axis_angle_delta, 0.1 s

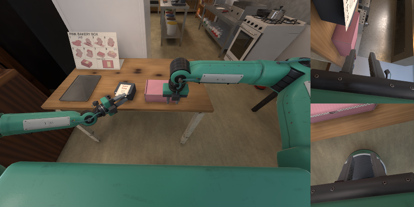R 486 -82 150, 14 -2 -99, -3 -100 1, 36. L 536 192 120, 70 -71 -5, 6 -1 100, 30. Base. Camera 130 3 577, 62 1 -78, 2 -100 0

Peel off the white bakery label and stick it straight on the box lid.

right position: 0.0 0.0 0.0
left position: -0.3 1.6 0.2; rotation: -0.05 -0.74 0.68 5.0
base: 0.0 0.0 0.0
